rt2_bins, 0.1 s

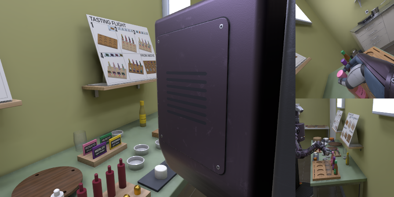R 636 -349 1016, 96 8 -27, 5 -99 -12, 8, tips 11 24 104, 13 51 105, 6 38 53, -8 36 47, -18 35 43. Base. Camera -114 217 1178, 87 -47 -18, -48 -87 -4

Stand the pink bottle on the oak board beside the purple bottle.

0 128 129 127 128 128 128 255 128 128 128 128 128 128 128 128 128 128 128 128 128 128 128 128 128 128
